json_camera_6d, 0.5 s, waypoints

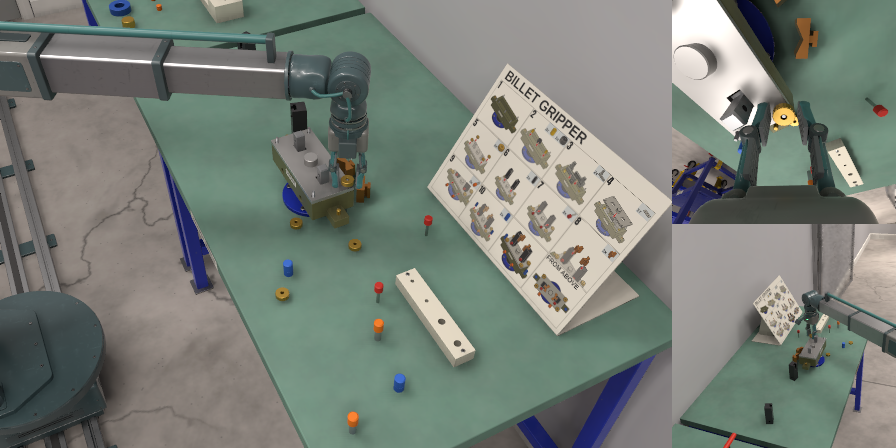R 22 -87 1345, 0 69 73, 100 4 -3, 31. Base. Camera 1027, 0 -69 -73
{"arm": {"position": [0.022, -0.087, 1.345], "rotation": [0.048, -0.726, 0.686, 0.999, 0.038, -0.030], "gripper": 0.031}, "base": [0.000, 0.000, 0.000]}

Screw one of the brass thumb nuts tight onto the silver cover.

{"arm": {"position": [0.022, -0.087, 1.345], "rotation": [0.778, -0.454, 0.434, 0.628, 0.568, -0.532], "gripper": 0.000}, "base": [0.000, 0.000, 0.000]}
